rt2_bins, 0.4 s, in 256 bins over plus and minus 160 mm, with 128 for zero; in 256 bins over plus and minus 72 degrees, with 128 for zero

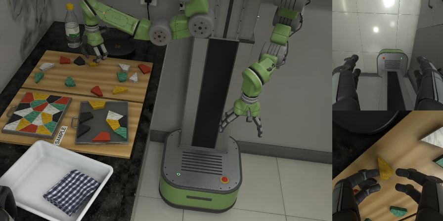R 52 -579 46, 1 0 -100, 59 81 1, 32, tips 18 -24 130, 18 24 130, -18 24 130, -18 -24 131. L 380 76 26, 0 0 -100, 0 -100 0, 126, tips 18 74 147, 18 -74 147, -18 -74 147, -18 74 147. Base. Camera 1406 -172 978, -75 -3 -66, -10 99 7

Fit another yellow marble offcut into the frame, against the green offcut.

0 123 126 124 128 128 131 190 128 128 128 128 128 128 128 128 128 128 128 128 128 128 128 128 128 128 0 128 128 128 128 128 128 128 128 128 128 128 128 128 128 128
